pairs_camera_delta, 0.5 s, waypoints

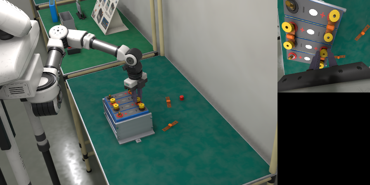R -6 27 1736, 8 82 56, 67 -46 58, 24. Base. Camera 1160, -8 -82 -57

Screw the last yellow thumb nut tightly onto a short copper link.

position x=-1 y=+0 z=+0 rotation rx=+4.2 ry=+42.9 rz=+28.9 grip=-11
